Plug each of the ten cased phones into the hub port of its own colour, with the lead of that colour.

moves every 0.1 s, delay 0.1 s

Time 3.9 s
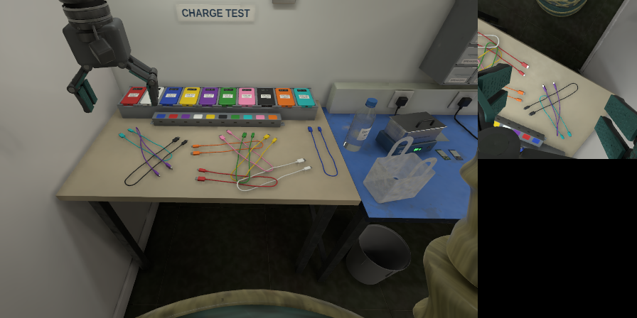C545 R442563354499600500402499481112e546464311

hold
B504500501
B516500503
B530500505
B542500507
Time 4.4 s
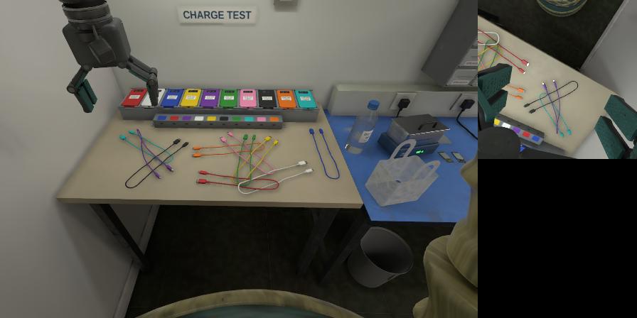C545 R442563355499600500402499481112e546464310

B551500509
B557501510
B557501510
B552500508
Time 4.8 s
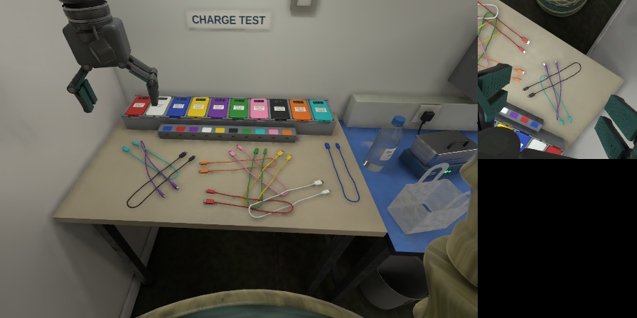C545 R442563354499600500402499481112e546464310

B544500506
B532500506
B517500504
hold
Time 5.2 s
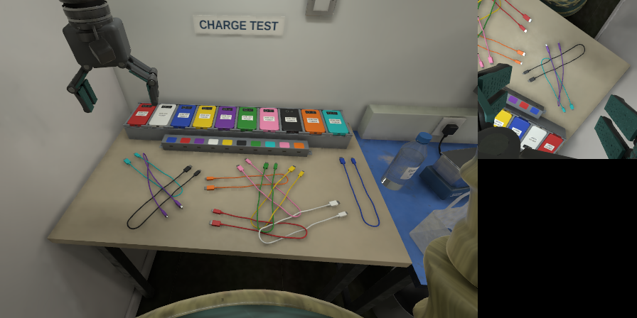C545 R442564354500600499402499481112e546464310

hold
hold
hold
hold
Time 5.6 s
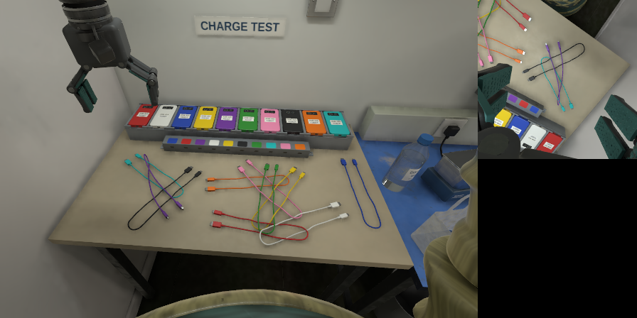C545 R442563354499600500402499481112e546464311

hold
hold
hold
R501501500500500500460
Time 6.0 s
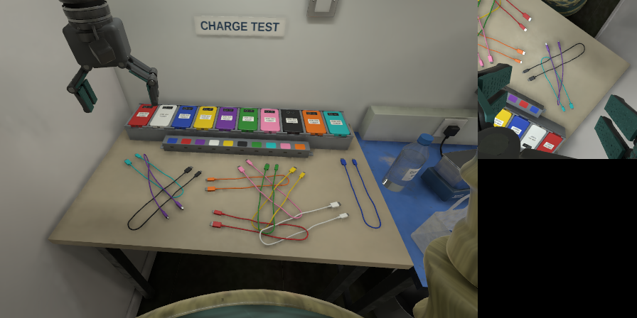C545 R442563354499600500402499481112e546464311

R505506501500500500460
R511514503500500500460
R519524505499500500466
R526532506498500499500
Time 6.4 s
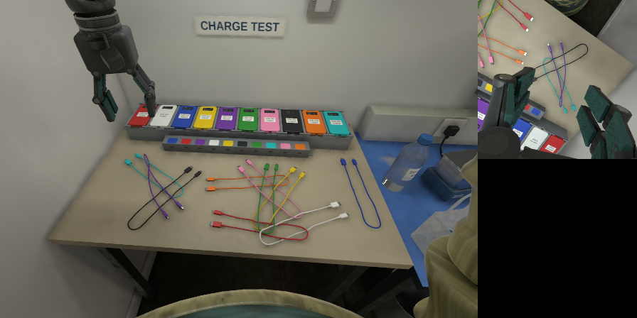C545 R445568355499600500402499481065e547465311

R530537507498500499500e516509516
R531539508497500499500
R530538508497500499500
R527535507498500499500
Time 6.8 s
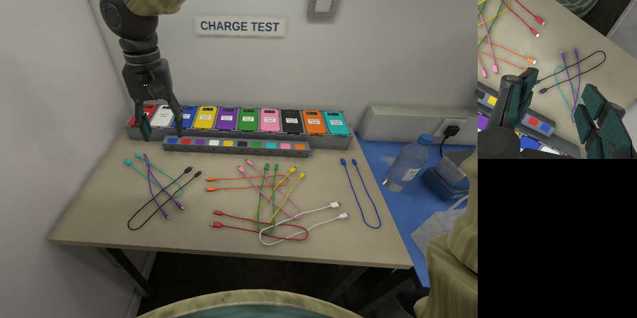C545 R458584358501600496402500481060e553468318

R521526504
R514517503e508506507
R507509501e505504505
Re501501502
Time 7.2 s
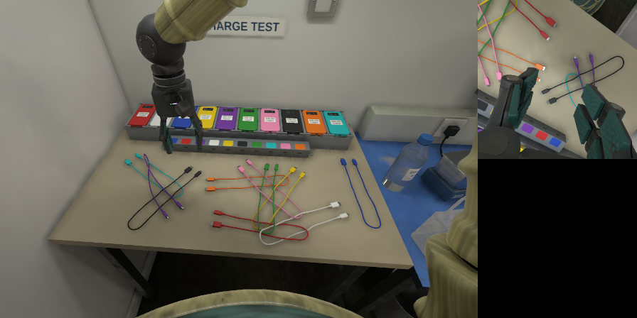C545 R467594360501600494402500481060e558471322

R500499500500500500500
hold
R501501500
R503507501
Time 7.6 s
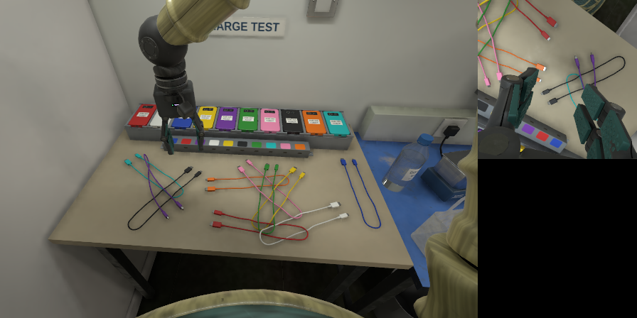C545 R467595361501600494402500481060e558472323

R506515501500498500500
R511526502499488500500
R515534504499477499500
R515536505498468499500e511527530
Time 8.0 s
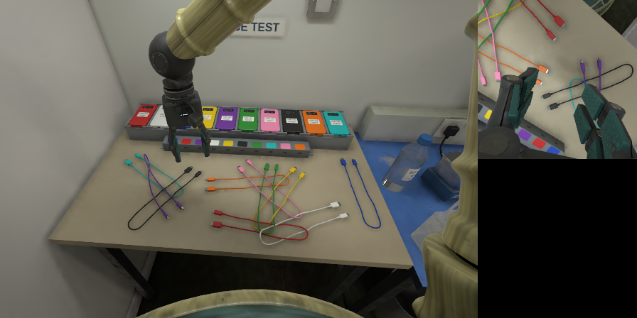C545 R471603361502600494405500468060e559475327

R514533504498461499500e514530531
R514530503498458499500e513529528
R513529503499457498500e510527525
R513531503499458498500e508527523
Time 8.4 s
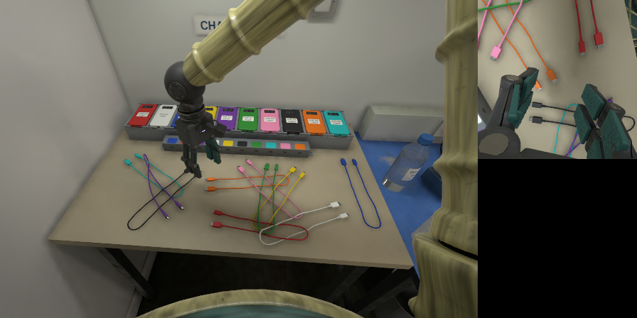C545 R477617363507600494439499421060e564487339

R513532503499462498500e506524520
R512527503500474499500
R508519502500486499500
R504509501500494500500
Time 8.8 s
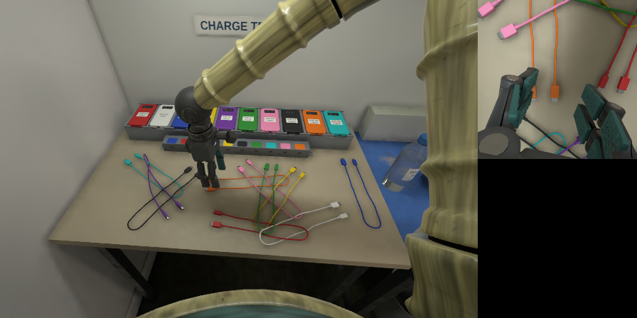C545 R482631365512599498484500401060e567498348

hold
hold
hold
R499506499500496500465
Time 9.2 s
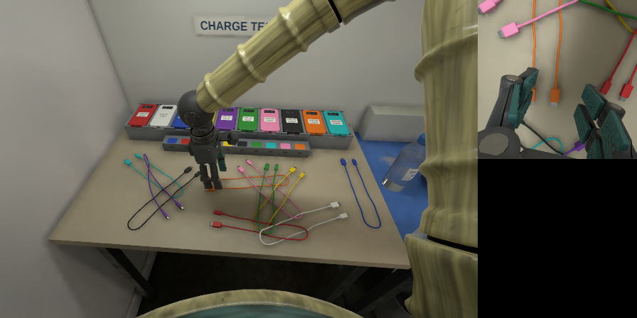C545 R483631365511599498486500401060e567498349

R499513500500491500500
R499519500500487499500
R499520500500486500500e495514510
R499519500500490500500e497513510
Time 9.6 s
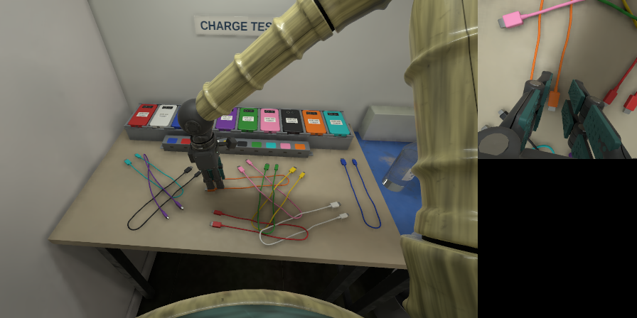C545 R482638365512599500501500400025e565501351

R500516500e495509507
R500511500
R499507499
hold
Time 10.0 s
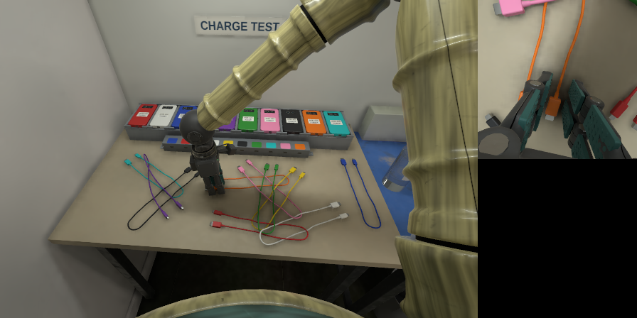C545 R482644365512599501506500400025e563506354

R499504500500500500490
R499504500500500500490
R500504500500500500478
R500503500
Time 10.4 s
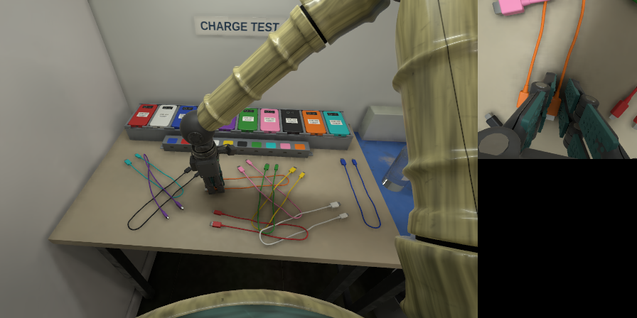C545 R482644365511599501507500400015e564506354

hold
hold
hold
hold
R494497500
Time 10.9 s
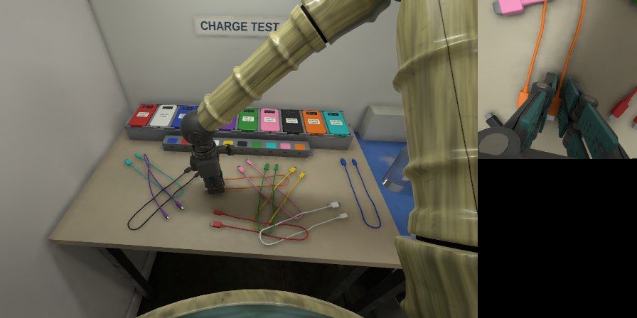C545 R482644365511599501507500400014e564506354

R486491499
R474483499500503500500e484495498
R465478498500508500500e478494497
R458479498500512500500e470494496
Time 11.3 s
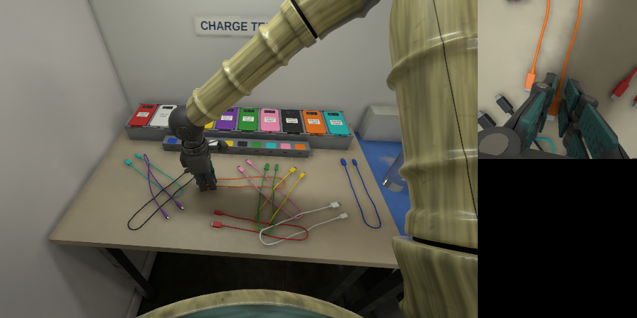C545 R474639365512599500503500400014e560504354

R453481498500514500500e465495496
R451482498500516500500e463497496
R452483497500516500500e463497495
R454484498501514501500e466498494
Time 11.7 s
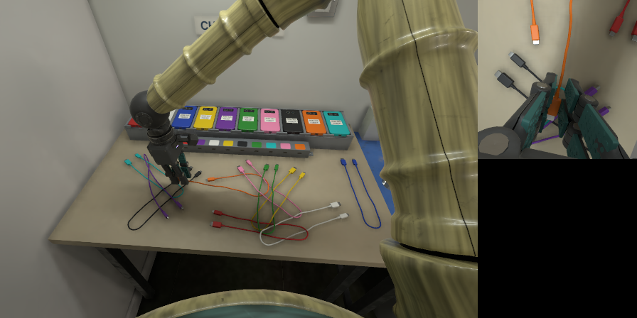C545 R452629364512599497478500402014e541502351

R458485498501511501500e470500494
R468489498500506500500
R479493499500503500500
R490497499500501501500
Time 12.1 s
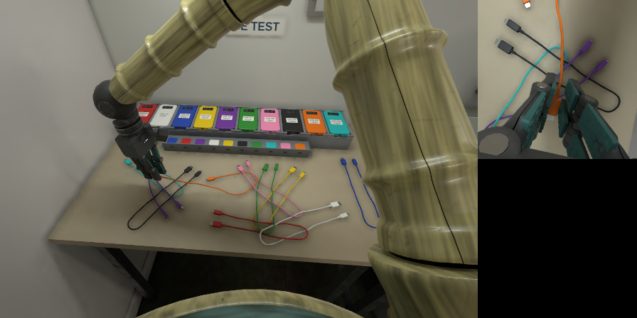C545 R437624363512599496467500406014e530501349

R497499500
hold
hold
hold
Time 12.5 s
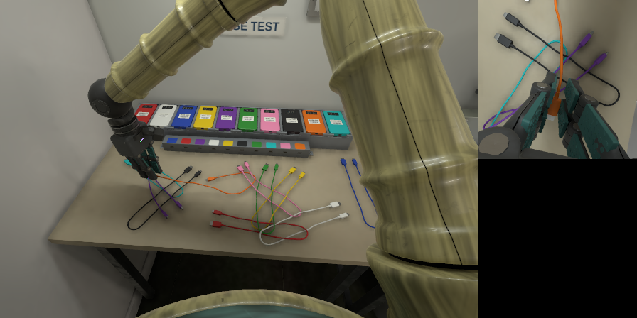C545 R436624363511599496467500405014e529502349

R500498499
R500492499e500492501
R500484500e499484501
R500478500e500478500
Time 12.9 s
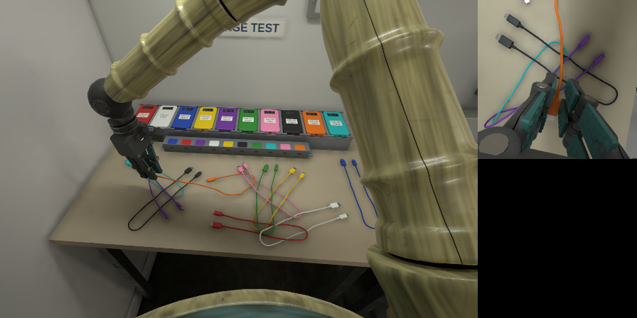C545 R437624363511599496467500405014e530503349

R500474499e501477499
R500474500e501477499
R500477500e500479499
R500481500e499481500
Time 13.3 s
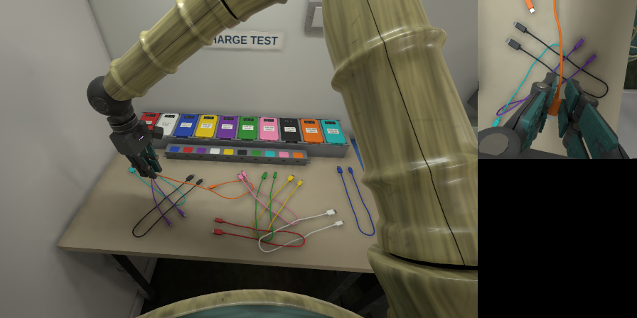C545 R437622363511599496467500405014e530501349

R499481500e499481500
R500481500e499481500
R500481499e499481500
R500485499e499483502
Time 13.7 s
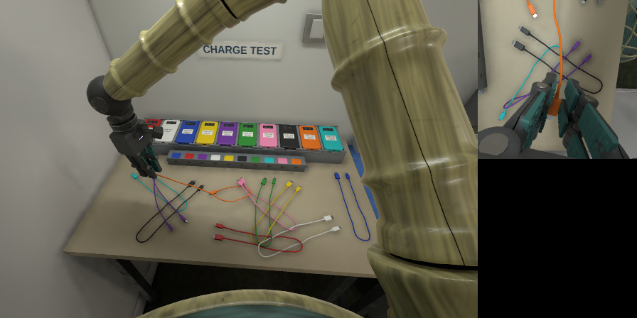C545 R437622363511599496467500405014e530501349

R500492500e498489503
hold
hold
hold
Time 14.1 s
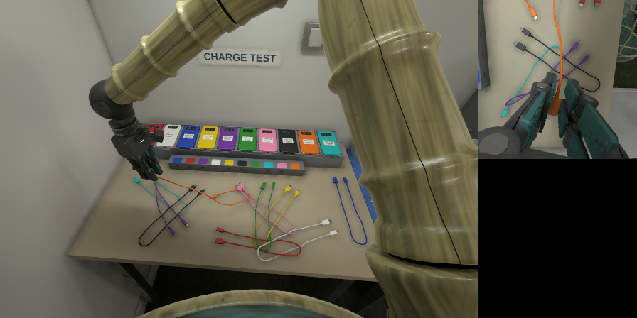C545 R437625363511599496467500405014e529502349

hold
hold
R499490500
R500478500
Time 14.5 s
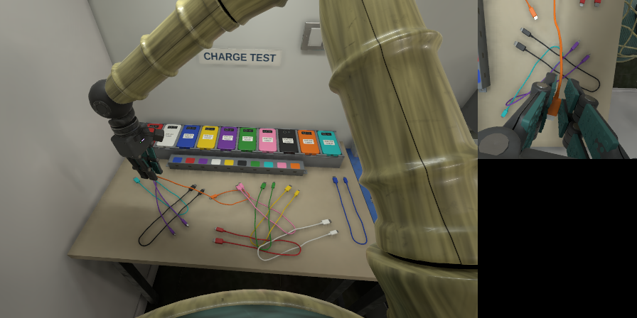C545 R437624363511599496467500405014e530502349

R501464499e511486491
R501454499e515483489
R504448501500503500500e518479487
R508446501499507499500e519477485
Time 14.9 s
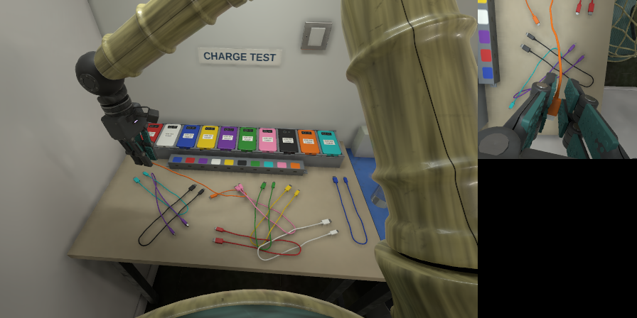C545 R438604363511599496466500406014e536493344

R511448501499517499500e518476481
R512452501500526499500e517475478
R513458501500530499500e515476477
R513463501500531499500e513477477
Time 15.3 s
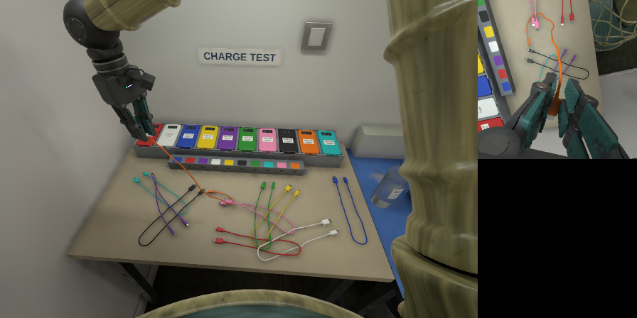C545 R443583364510599492436500423014e544482335

R513466501499531500500e513479478
R513468501499531500500e512480478
R513470501500531500500e511481477
R513471501500531499500e511481476
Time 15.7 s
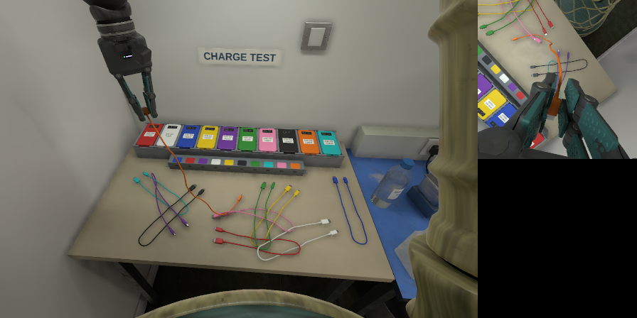C545 R449569364505599488408500461014e549473325

R514471501499531499500e511482475
R515471502499531500500e511482474
R516471502500531500500e511483473
R516471501500531500500e510483471
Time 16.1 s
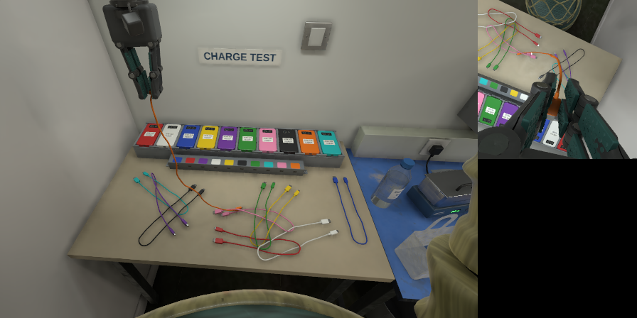C545 R454558364499599486400499501014e553467316

R517470501500531500500e510483470
R518469501500531500500e510484469
R521466501499531500500
R524463502499529500500
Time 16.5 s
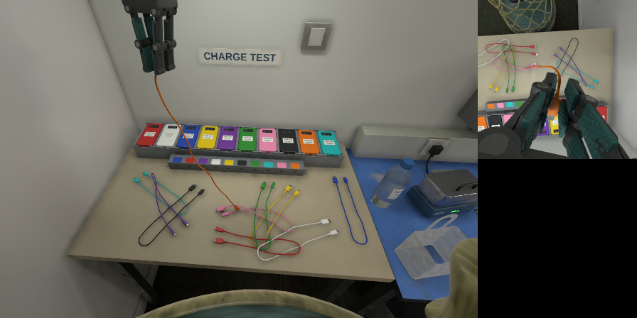C545 R463543365492599487415500552014e559458299

R526459502500523500500
R526460502500516499500e521494482
R521468502500508499500e528502500
R515479503e525507510
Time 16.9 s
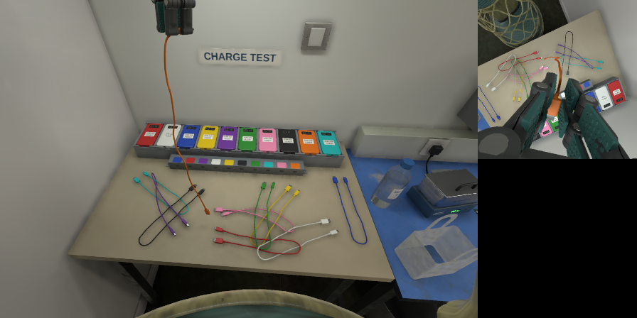C545 R473528366489599490431500572014e565455291

R507491502e514505508
R500497500
hold
hold
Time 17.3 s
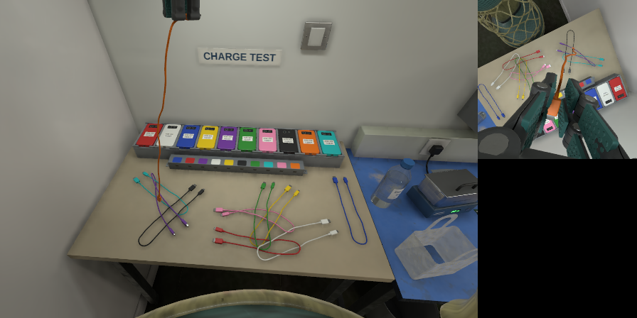C545 R476524366489599490431500572014e572457293

hold
R501500501
hold
hold
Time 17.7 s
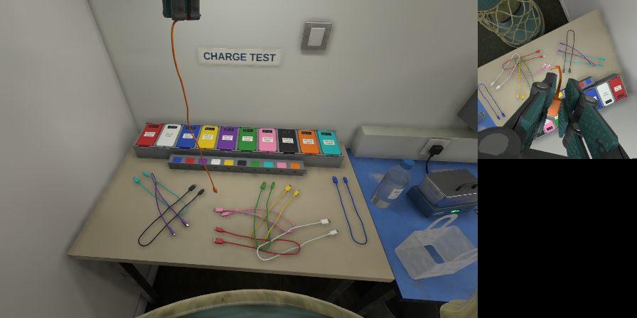C545 R476524366489599490431500572014e571457293

hold
hold
hold
hold
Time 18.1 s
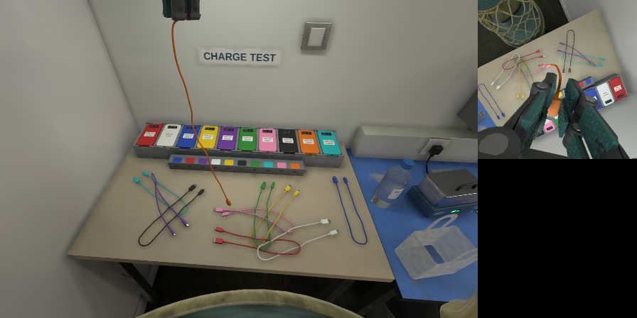C545 R476524366489599490431500572014e571457293

hold
hold
hold
hold
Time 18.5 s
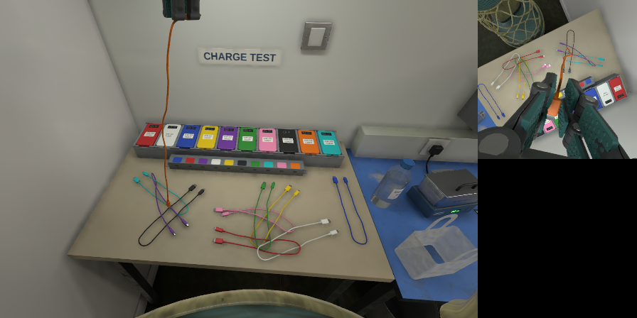C545 R476524366489599490431500572014e571457293

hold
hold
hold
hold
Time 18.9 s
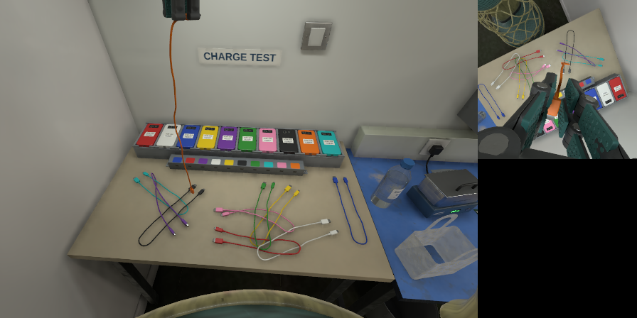C545 R476524366489599490431500572014e571457293

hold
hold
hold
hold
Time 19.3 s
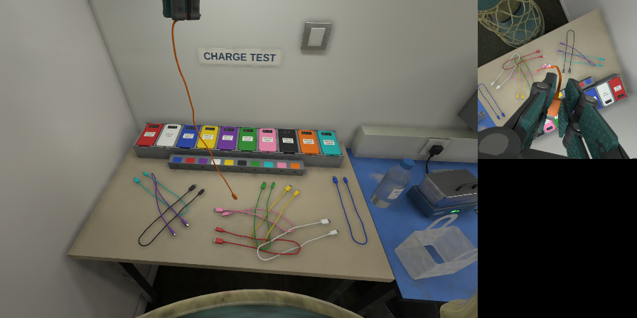C545 R476524366489599490431500572014e571457293

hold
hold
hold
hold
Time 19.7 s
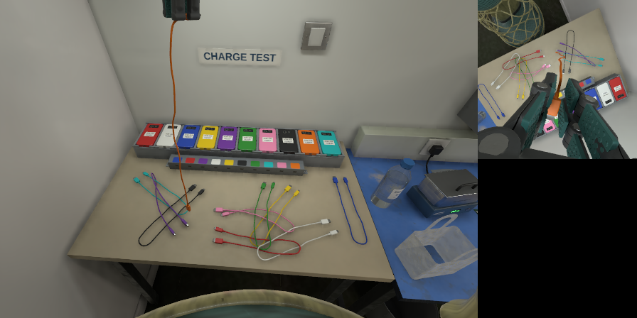C545 R476524366489599490431500572014e572457293

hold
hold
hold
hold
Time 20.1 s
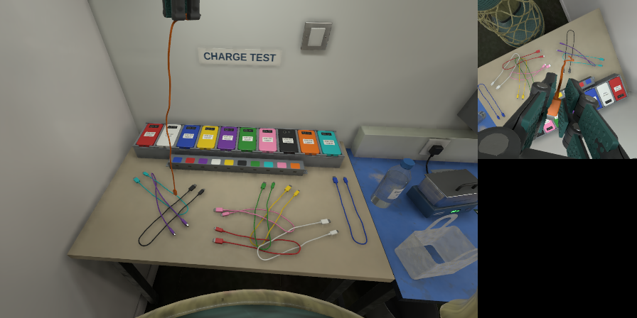C545 R476524366489599490431500572014e571457293

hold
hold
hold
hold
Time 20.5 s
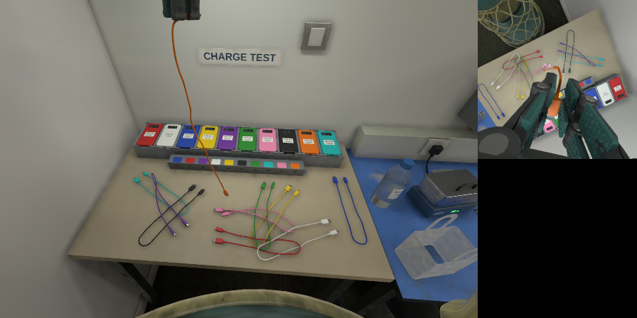C545 R476524366489599490431500572014e571457293

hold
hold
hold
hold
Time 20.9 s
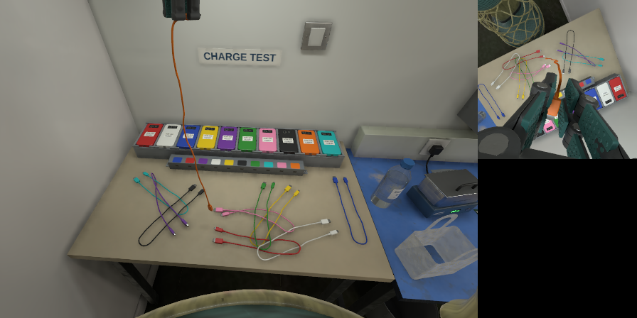C545 R476524366489599490431500572014e571457293

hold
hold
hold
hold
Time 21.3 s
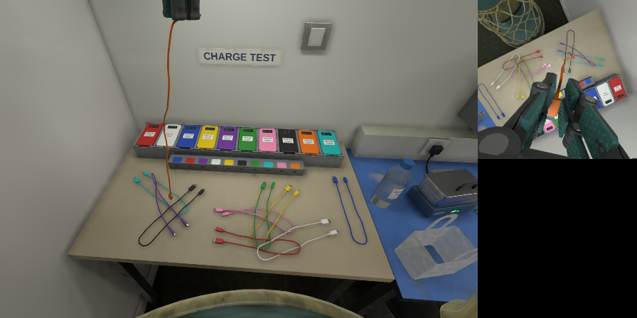C545 R476524366489599490431500572014e571457293

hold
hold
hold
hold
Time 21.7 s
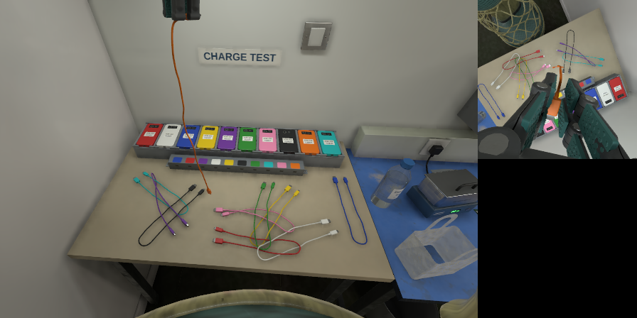C545 R476524366489599490431500572014e571457293

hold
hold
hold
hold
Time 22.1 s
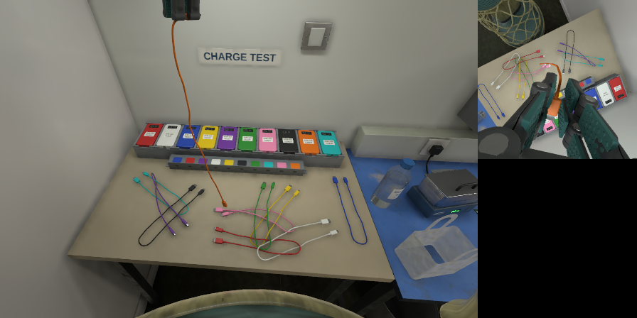C545 R476524366489599490431500572014e571457293

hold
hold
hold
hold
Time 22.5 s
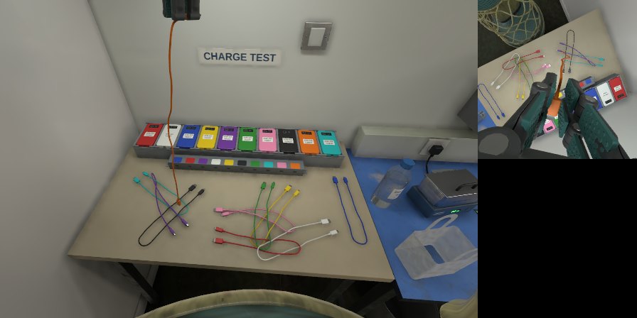C545 R476524366489599490431500572014e571457293

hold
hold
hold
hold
